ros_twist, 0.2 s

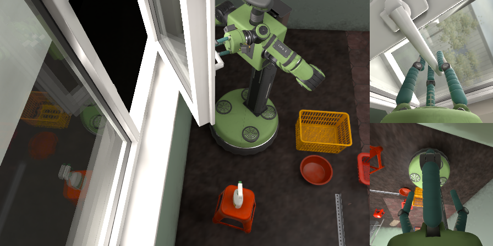R 310 -214 791, 0 0 -100, 0 -100 0, 102. L 493 150 1565, 96 -25 12, -11 3 99, 25. Camera 955 741 2463, -21 -40 -89, -79 61 -9

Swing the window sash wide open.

right_twist: {linear: {x: 0.000, y: 0.000, z: 0.000}, angular: {x: 0.00, y: 0.00, z: 0.00}}
right_gripper: {position: 0.102}
left_twist: {linear: {x: -0.159, y: 0.010, z: 0.000}, angular: {x: 0.03, y: 0.00, z: 0.07}}
left_gripper: {position: 0.000}
